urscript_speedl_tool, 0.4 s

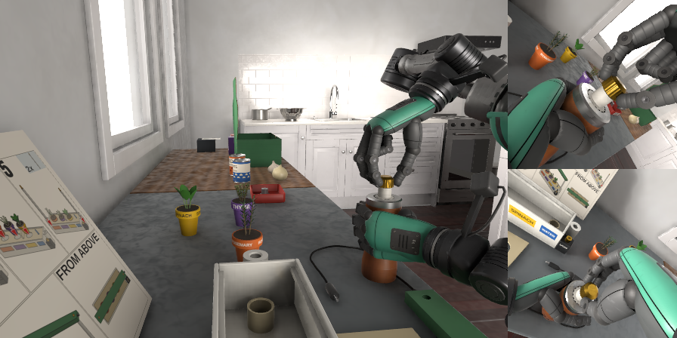R 217 125 528, -6 100 -2, -100 -6 -5, 20, tips 15 30 123, 24 64 125, 6 65 125, -10 42 56, -22 42 51. L 220 194 572, 12 4 99, 99 1 -12, 9, tips 16 -34 122, 22 -61 124, 4 -53 123, -12 -59 122, -27 -63 108. Base. Camera 299, 0 20 98, 100 1 0

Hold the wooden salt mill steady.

speedl(in_tool([0.002, -0.004, 0.001, -0.02, -0.09, 1.82]), a=5) # right
rq_move(242) # right
set_thumb([-0.003, -0.017, 0.006]) # right
set_index([0.001, 0.007, 0.002]) # right
set_middle([0.000, 0.009, 0.004]) # right
set_ring([0.000, 0.000, 0.000]) # right
set_little([0.000, 0.000, 0.000]) # right
speedl(in_tool([0.000, 0.000, 0.000, 0.00, 0.00, 0.00]), a=5) # left
rq_move(255) # left
set_thumb([0.000, 0.000, 0.000]) # left
set_index([0.000, 0.000, 0.000]) # left
set_middle([0.000, 0.000, 0.000]) # left
set_ring([0.000, 0.000, 0.000]) # left
set_little([0.000, 0.000, 0.000]) # left
set_base([0.000, 0.000, 0.000])
